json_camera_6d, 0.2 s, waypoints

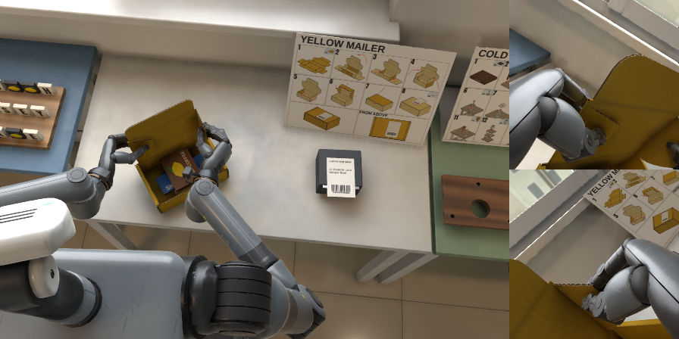R -132 -106 1269, -47 -71 52, 88 -44 18, 0, tips 18 38 123, 24 52 126, 6 53 124, -13 52 122. L -294 -67 1249, 79 -24 56, 48 81 -33, 3, tips 17 -35 121, 24 -53 123, 6 -54 123, -13 -55 120. Base. Camera 1298, 1 -37 -93
{"right": {"position": [-0.132, -0.106, 1.269], "rotation": [-0.098, -0.544, -0.833, 0.879, -0.440, 0.184], "gripper": 0.000, "thumb": [0.018, 0.038, 0.123], "index": [0.024, 0.052, 0.126], "middle": [0.006, 0.053, 0.124], "ring": [-0.013, 0.052, 0.122]}, "left": {"position": [-0.294, -0.067, 1.249], "rotation": [0.376, -0.528, -0.761, 0.481, 0.814, -0.327], "gripper": 0.003, "thumb": [0.017, -0.035, 0.121], "index": [0.024, -0.053, 0.123], "middle": [0.006, -0.054, 0.123], "ring": [-0.013, -0.055, 0.120]}, "base": [0.000, 0.000, 0.000]}

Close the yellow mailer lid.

{"right": {"position": [-0.133, -0.107, 1.269], "rotation": [-0.093, -0.542, -0.835, 0.876, -0.443, 0.191], "gripper": 0.000, "thumb": [0.021, 0.057, 0.116], "index": [0.023, 0.042, 0.122], "middle": [0.006, 0.050, 0.122], "ring": [-0.013, 0.047, 0.120]}, "left": {"position": [-0.293, -0.067, 1.250], "rotation": [0.378, -0.527, -0.761, 0.477, 0.816, -0.328], "gripper": 0.000, "thumb": [0.020, -0.062, 0.108], "index": [0.022, -0.034, 0.113], "middle": [0.006, -0.045, 0.118], "ring": [-0.013, -0.052, 0.119]}, "base": [0.000, 0.000, 0.000]}
